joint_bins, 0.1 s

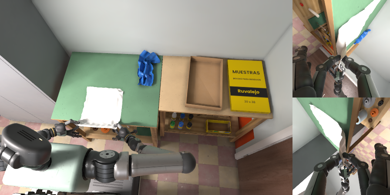R joints 39 78 -107 132 22 -6 -110, 364 -140 872, 55 70 -45, -64 0 -77, 0, tips 0 -5 146, 23 88 140, 0 10 148, -23 88 140. L joints 36 77 -103 132 21 -7 -111, 362 128 869, 54 -71 -45, 64 0 77, 0, tips 0 9 145, 23 -89 139, 0 -7 149, -23 -88 140. Torso joints 758. Base. Camera 0 -467 2150, 42 10 -90, 10 -99 -6

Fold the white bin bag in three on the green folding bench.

128 128 128 127 127 128 129 1 128 128 128 128 128 128 128 128 128 128 128 128 129 128 128 127 127 128 129 1 128 128 128 128 128 128 128 128 128 128 128 128 128 128 128 128
